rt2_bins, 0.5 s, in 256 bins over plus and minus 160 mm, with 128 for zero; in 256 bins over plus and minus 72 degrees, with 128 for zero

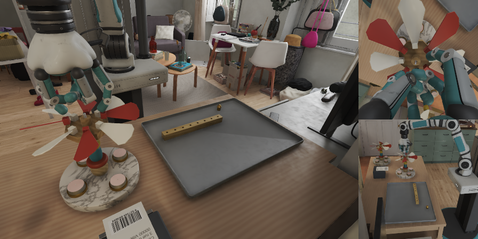R 572 -239 225, 0 1 -100, 92 -40 0, 25, tips 0 29 98, 37 -12 147, 5 -15 115, -4 -17 113, -37 -12 146. Base. Camera 959 -258 431, -68 47 -56, 55 83 3

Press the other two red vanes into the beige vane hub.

0 129 130 128 128 128 147 205 128 128 128 128 128 128 128 128 128 128 128 128 128 128 128 128 128 128
